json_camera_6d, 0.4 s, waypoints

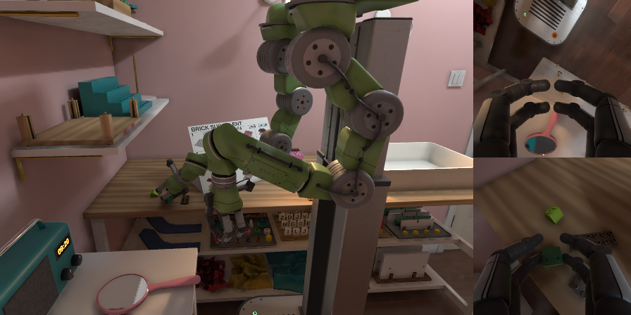R -278 146 1125, -56 49 67, 63 -27 73, 24, tips 18 -20 146, 18 19 147, -18 22 147, -18 -22 147. L -30 204 734, 0 94 34, 55 28 -78, 4, tips 18 10 131, 18 -11 130, -18 -10 131, -18 10 131. Base. Camera 562, 0 -94 -34
{"right": {"position": [-0.278, 0.146, 1.125], "rotation": [-0.534, -0.831, 0.157, 0.632, -0.268, 0.727], "gripper": 0.024, "thumb": [0.018, -0.020, 0.146], "index": [0.018, 0.019, 0.147], "middle": [-0.018, 0.022, 0.147], "ring": [-0.018, -0.022, 0.147]}, "left": {"position": [-0.030, 0.204, 0.734], "rotation": [0.833, -0.189, 0.519, 0.553, 0.283, -0.784], "gripper": 0.004, "thumb": [0.018, 0.010, 0.131], "index": [0.018, -0.011, 0.130], "middle": [-0.018, -0.010, 0.131], "ring": [-0.018, 0.010, 0.131]}, "base": [0.000, 0.000, 0.000]}

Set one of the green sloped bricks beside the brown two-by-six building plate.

{"right": {"position": [-0.278, 0.159, 1.127], "rotation": [-0.537, -0.830, 0.153, 0.617, -0.263, 0.742], "gripper": 0.033, "thumb": [0.018, -0.026, 0.146], "index": [0.018, 0.026, 0.146], "middle": [-0.018, 0.018, 0.144], "ring": [-0.018, -0.018, 0.144]}, "left": {"position": [-0.030, 0.204, 0.734], "rotation": [0.833, -0.188, 0.519, 0.553, 0.283, -0.784], "gripper": 0.004, "thumb": [0.018, 0.010, 0.131], "index": [0.018, -0.011, 0.130], "middle": [-0.018, -0.010, 0.131], "ring": [-0.018, 0.010, 0.131]}, "base": [0.000, 0.000, 0.000]}
